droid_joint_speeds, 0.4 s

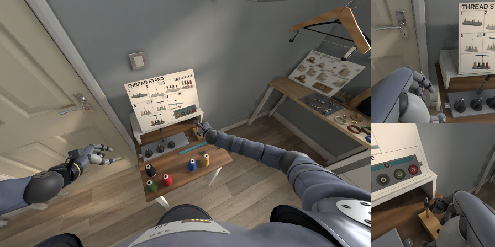R joints 38 36 -71 92 1 -56 122, 593 -133 114, 34 44 -83, 80 -60 1, 37, tips 15 11 124, 15 83 125, 6 44 74, -10 41 66, -22 40 59. L joints -14 100 -30 142 -5 -42 147, 391 286 271, 28 -50 -82, -87 -50 1, 27, tips 15 -18 124, 15 -76 125, 6 -43 74, -10 -40 66, -21 -40 59. Torso joints 799. Base. Camera 126 -8 766, 63 -7 -77, -10 -99 0

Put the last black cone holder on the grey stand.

[0.22, -0.03, 0.05, -0.68, 0.33, 0.50, -0.19, 0.61, 0.000, 0.000, 0.000, 0.000, 0.000, 0.000, 0.000, 0.000, 0.000, 0.000, 0.000, 0.000, 0.002, 0.001, 0.000, 0.00, 0.01, 0.00, 0.00, 0.00, 0.00, 0.01, 0.72, 0.000, 0.000, 0.000, 0.000, 0.000, 0.000, 0.000, 0.000, 0.000, 0.000, 0.000, 0.000, 0.000, 0.000, 0.000, -0.001, 0.000, 0.000, 0.000]
